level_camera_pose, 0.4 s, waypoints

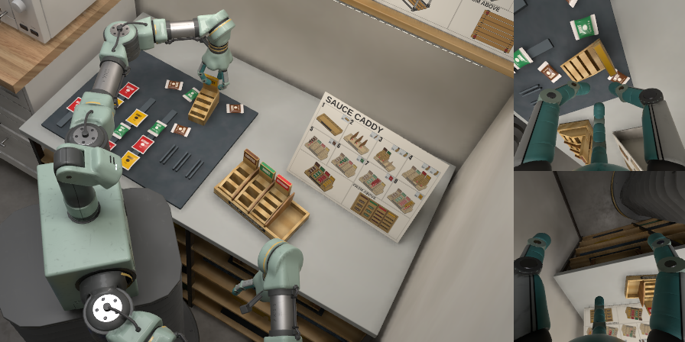R 145 1338 493, 0 100 0, -26 0 97, 142, tips 0 -82 147, 71 41 147, -71 41 147. L -8 1418 1256, 0 100 -1, 42 1 91, 32, tips 0 24 147, 21 -12 146, -20 -12 147. Base. Camera 1575, 7 84 54, 100 -9 0
R536834373500600500474500597142t500500500i500500500m500500500 L498854564500600499542501591032t500500500i500500500m500500500 B500500500

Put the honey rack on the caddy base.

L493854573500600500539500592032
